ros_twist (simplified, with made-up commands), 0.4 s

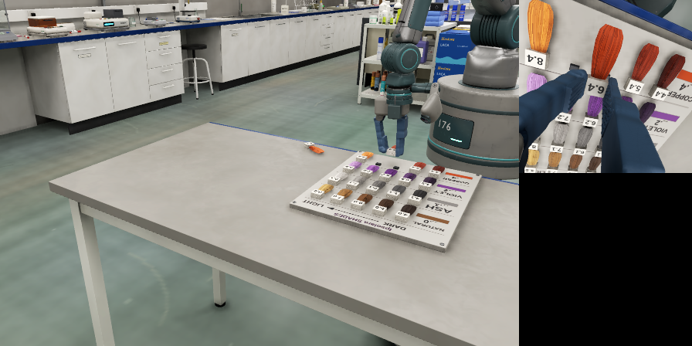R 447 74 64, -4 8 -100, -53 84 9, 25. Base. Camera 1277 928 478, -40 -83 -39, -90 43 0

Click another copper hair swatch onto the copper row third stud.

twist: {linear: {x: -0.015, y: 0.036, z: -0.046}, angular: {x: 0.00, y: 0.00, z: -0.03}}
gripper: {position: 0.000}
cmd_vel: {linear: {x: 0.000, y: 0.000}, angular: {z: 0.000}}
